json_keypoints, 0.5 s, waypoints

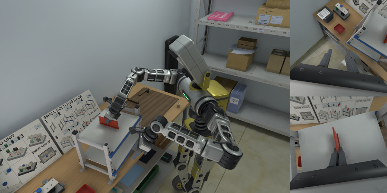R 579 -98 1086, 37 -33 -87, -65 -76 1, 3. L 491 281 1183, 51 -18 -84, -34 -94 0, 43. Base. Camera 594 955 1943, -20 -81 -55, -97 26 -3
{"right": {"points": [534.4, -58.6, 1189.7, 586.6, -89.3, 1085.5, 571.7, -106.9, 1085.8]}, "left": {"points": [429.3, 303.2, 1283.5, 479.9, 251.6, 1182.7, 501.2, 310.6, 1182.8]}, "base": [0.0, 0.0, 0.000]}

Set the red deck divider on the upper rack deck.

{"right": {"points": [534.3, -58.6, 1181.6, 585.6, -90.5, 1077.5, 572.7, -105.8, 1077.7]}, "left": {"points": [429.5, 302.9, 1283.5, 480.5, 251.5, 1182.8, 501.6, 310.6, 1182.9]}}
